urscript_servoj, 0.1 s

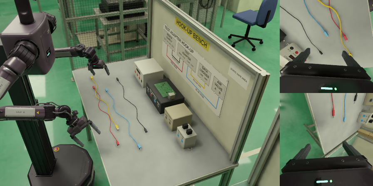R joints -49 51 4 127 3 -48 123, 372 -360 148, 62 -21 -76, 78 26 56, 110. L joints -25 15 3 127 -29 -87 108, 366 276 148, 27 20 -94, -93 30 -20, 110. Torso joints 923. Base. Camera 627 -1357 1237, 1 79 -61, 100 -1 0
servoj([-0.8633, 0.8886, 0.0694, 2.2242, 0.0592, -0.8308, 2.1437]) # right
rq_move(0) # right
servoj([-0.4286, 0.2532, 0.0555, 2.2106, -0.5000, -1.5175, 1.8834]) # left
rq_move(0) # left
set_torso([0.923])
set_base([0.000, 0.000, 0.0000])

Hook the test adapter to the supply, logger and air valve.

servoj([-0.8530, 0.8877, 0.0674, 2.2187, 0.0488, -0.8327, 2.1490]) # right
servoj([-0.4209, 0.2528, 0.0523, 2.2043, -0.4997, -1.5208, 1.8831]) # left
set_base([0.019, -0.007, 0.0254])
